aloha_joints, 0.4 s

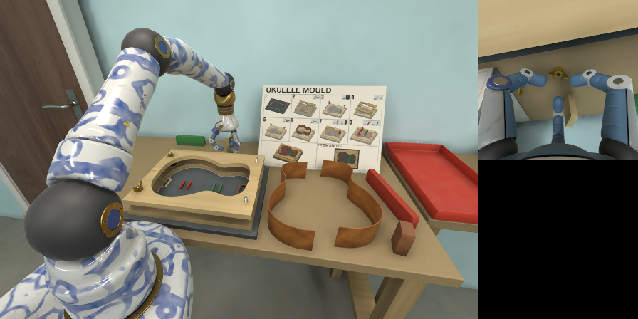R joints -6 52 -22 70 19 62 -67, 638 -57 46, 0 0 -100, 64 77 0, 40, tips 0 -28 133, 24 14 133, -24 14 132. Torso joints 500. Base. Camera -117 -280 463, 84 20 -51, 21 -98 -4
[-0.109, 0.908, -0.377, 1.216, 0.338, 1.078, -1.168, 0.28, 0.000, -0.028, 0.133, 0.024, 0.014, 0.133, -0.024, 0.014, 0.132, 0.500, 0.000, 0.000, 0.000]

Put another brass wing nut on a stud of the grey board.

[-0.104, 0.965, -0.367, 1.221, 0.356, 1.019, -1.134, 0.28, 0.000, -0.028, 0.133, 0.025, 0.014, 0.133, -0.024, 0.014, 0.132, 0.500, 0.000, 0.000, 0.000]
